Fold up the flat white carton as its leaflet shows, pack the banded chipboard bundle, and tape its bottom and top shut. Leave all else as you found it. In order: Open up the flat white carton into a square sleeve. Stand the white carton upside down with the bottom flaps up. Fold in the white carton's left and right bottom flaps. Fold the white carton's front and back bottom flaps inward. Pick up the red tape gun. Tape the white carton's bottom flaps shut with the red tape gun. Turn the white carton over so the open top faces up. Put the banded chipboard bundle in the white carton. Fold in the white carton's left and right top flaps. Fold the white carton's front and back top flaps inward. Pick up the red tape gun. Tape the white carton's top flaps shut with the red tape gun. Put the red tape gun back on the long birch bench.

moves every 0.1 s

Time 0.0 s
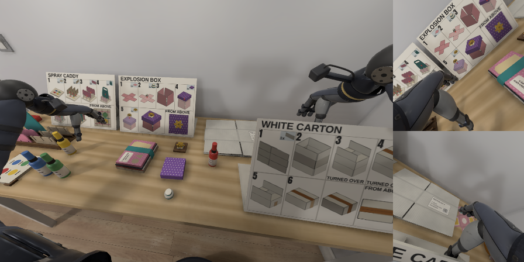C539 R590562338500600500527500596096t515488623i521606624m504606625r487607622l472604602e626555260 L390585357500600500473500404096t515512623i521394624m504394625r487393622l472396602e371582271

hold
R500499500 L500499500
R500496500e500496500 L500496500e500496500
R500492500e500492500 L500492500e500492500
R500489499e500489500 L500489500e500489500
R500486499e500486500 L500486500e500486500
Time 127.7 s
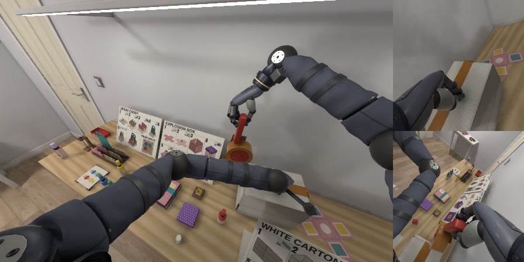C539 R543571350513598483407518531017t514533623i524563626m503566626r488554622l473557609e595543289 L586638318508600505417509444000t514451621i522453624m505450625r487449622l472447610e482588315

R524477493504506506500 L483472486501495500500
R525482491503508505500t506533485m501484494 L470473478501492499500e483493511
R528487490502509504500 L463476477501491498500e480497510
R534491490501510503500 L461481482501491499500e480500508
R540493488500510502500 L467487489501492499500e483501506
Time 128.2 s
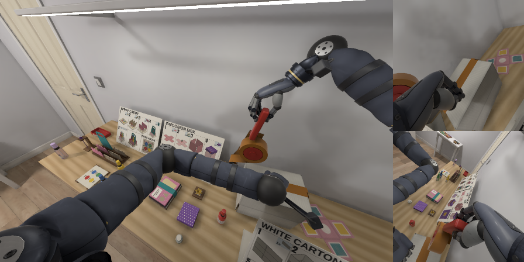C539 R557564347503599486411509545017t514533623i524563626m504566627r488554622l473557609e610544279 L572626310509599508426512434000t514451621i522453624m505450625r487449622l472447610e474587320

R546496485500510501500 L476492494501495500500
R549498482500511500500e528501469 L481495498501497500500
R549498481500511499500e526501467 L482496500501497500500
R548498481500511499500e523501467 L481497501500497500500
R547499482499511500500 L481498503500498500500
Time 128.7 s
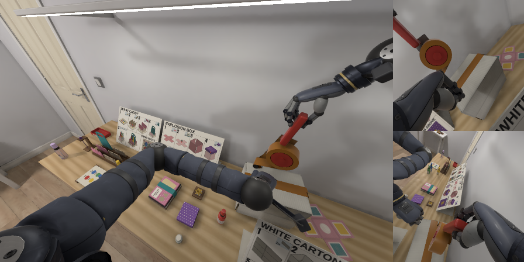C539 R585563337499599487424508564017t514533623i524563626m504566627r488554622l473557609e624545262 L559623309510599511431514429000t514451621i522453624m505450625r487449622l472447610e465587323

R547499482499511500500 L482498505501498499500
R548499482500511500500 L484499506501497499500
R548499481500512500500 L486499508500497500500
R547499480500514499500e512501469 L488498509500496500500
R545500479500516499500e511501468 L488499511501495500500
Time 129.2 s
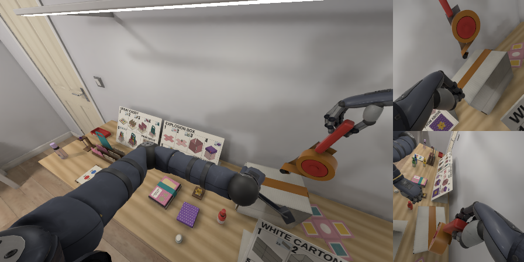C539 R611563327496599487441508581017t514533623i524563626m504566627r488554622l473557609e632546246 L551622313510599512436516425000t514451621i522453624m505450625r487449622l472447610e458587324

R544500478500517500500e510503468 L489499513501495500500
R543501478500517500500e508502469 L490499515500495500500
R543501479500517499500 L492500516500495500500
R544501479500518499500 L493500517500494500500e493496502
R544501479500518500500 L493499518500494500500
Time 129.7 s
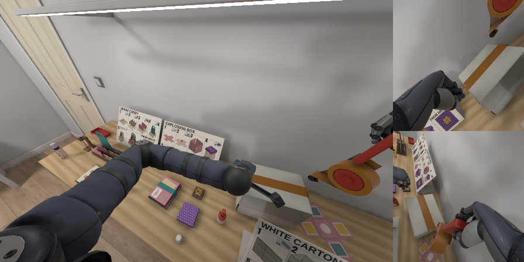C539 R636565315492599490471508595017t514533623i524563626m504566627r488554622l473557609e636549229 L547622322509599513444516419000t514451621i522453624m505450625r487449622l472447610e453586325

R539501481499515500500 L493500515500496500500
R529500484499512500500 L494500511500497500500
R517499491500507499500 L496500507500498500500
R506499497500503499500 L498500503
R500498500
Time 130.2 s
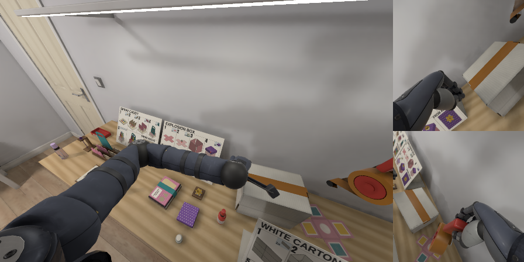C539 R647566310490599490486508599017t514533623i524563626m504566627r488554622l473557609e637550223 L545622327508599514447516416000t514451621i522453624m505450625r487449622l472447610e451586325

Rt507533485i496479492m500484493
hold
R499498499
Rt505533485i498477491m502487494
R497497498
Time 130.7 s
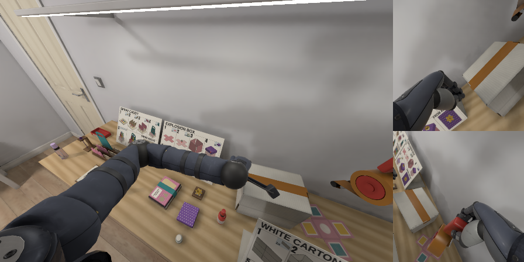C539 R647566310490599490486508599017t517533624i522565626m502564626r488554622l473557609e637550223 L545622327508599514447516416000t514451621i522453624m505450625r487449622l472447610e451586325

R496496498
R497497498t502533485i498476491 L498499499
hold
R499498499
Ri497478491
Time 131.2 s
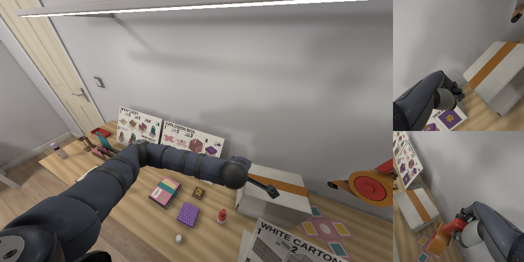C539 R646565309490599490486508599017t515533624i524564626m503565626r488554622l473557609e637550222 L545622326508599514447516417000t514451621i522453624m505450625r487449622l472447610e451586325

R499498500
R498498501 L498500501500499500500 B500500499
R497498502 B500500497
R497498503500499500500 L497500501 B500500494
R497498503 L497499501500499500500 B500500491
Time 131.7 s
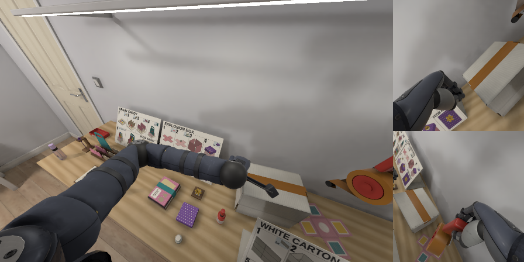C539 R646565310490599490485508599017t515533624i523564626m503565626r488554622l473557609e637550223 L544622327508599514448516416000t514451621i522453624m505450625r487449622l472447610e450586325

R496499505500499500500 L496499501 B500500488
R495499507500499500500 L494500501500499500500 B500500486
R493498510500498500500 L491500502500498500500 B500500484
R490498512500497500500t503533485i497479492m501486494 L489500504500497500500 B500500482
R488498515500497500500 L488500505500497500500 B500500481
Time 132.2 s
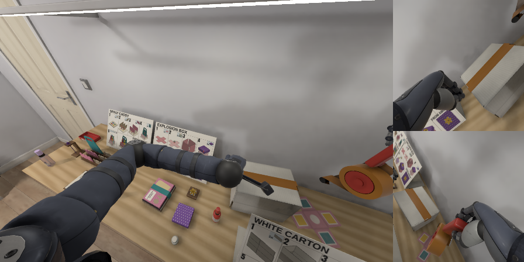C539 R642565316491599490482508598017t515533624i523564626m502565626r488554622l473557609e637549228 L540622328508599514451516414000t514451621i522453624m505450625r487449622l472447610e447586325

R488498516500497500500 L487500505500497500500 B500500479
R487498518500496500500 L485499504500496500500 B500500478
R486498518500496500500 L484500504500496500500 B500500477
R484498519500496500500 L483500505500496500500e487497501 B500500477
R483498520501496500500 L482500505500496500500 B500500477
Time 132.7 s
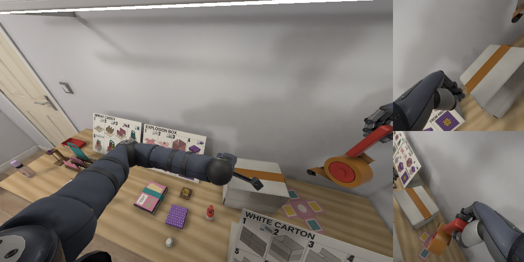C539 R635565326491599489474508596017t515533624i523564626m502565626r488554622l473557609e635548238 L532622331507599514458516411000t514451621i522453624m505450625r487449622l472447610e440586325

R482498521500496500500 L482500505500496500500 B500500477
R481498520500496500500t502532485m502487494e494494519 L482499505500495500500 B500500478
R481499519500496500500 L482500504500495500500 B500500479
R482498519500496500500 L482500503500496500500 B500500480
R483498518500496499500 L483500503500496500500 B500500482
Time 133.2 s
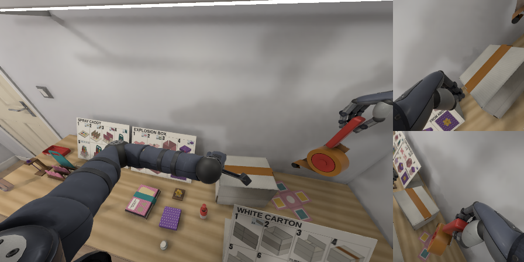C539 R625565337492599488467508594017t513533623i523564626m502566626r488554622l473557609e631546248 L522622334506599515465516408000t514451621i522453624m505450625r487449622l472447610e432586324

R484498516501496499500 L484499503500496500500 B500500484
R484499515501496500500 L485499503500497500500 B500500485
R485498513500497500500 L487500502500497501500 B500500487
R487498511500498500500 L489500502500497501500 B500500490
R489498510500498500500 L490500501500498500500e492496499 B500500493
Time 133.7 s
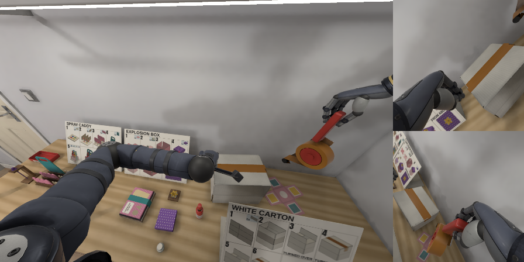C539 R618565344493599489462508592017t513533623i523564626m502566626r488554622l473557609e628546256 L515622335504599515471516406000t514451621i522453624m505450625r487449622l472447610e427586323

R490498508500498500500 L491500501500498500500
R491498506500498500500 L492500501500498500500
R493498504 L494499500
R496498503t505531486m501484494 L496499499
R498498501
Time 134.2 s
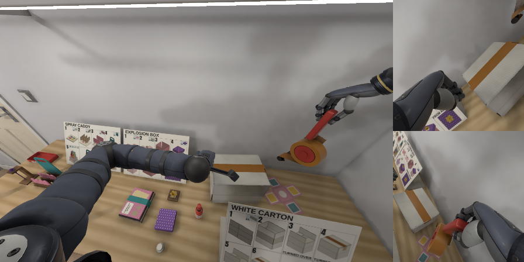C539 R615565347493599488460508591017t513533623i523564626m502566626r488554622l473557609e626545259 L513622335504599515473516405000t514451621i522453624m505450625r487449622l472447610e425585322

L499500500500499500500
R500498499500499500500
Rm502486494
R499498500
hold
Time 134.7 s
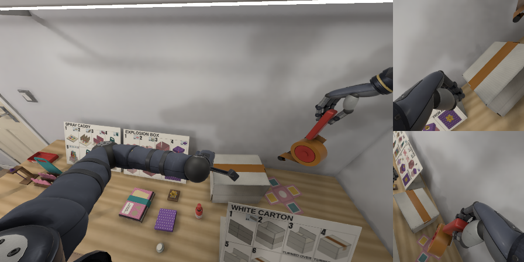C539 R614565347493599488459508591017t513533623i523564626m502566626r488554622l473557609e626545259 L512622336504599515474516405000t514451621i522453624m505450625r487449622l472447610e424585322

R499498499 L500499499
R501499499500501500500 L500500499
R505501496500504500500
R510504493500509500500 L499500500
R516507489500514500500
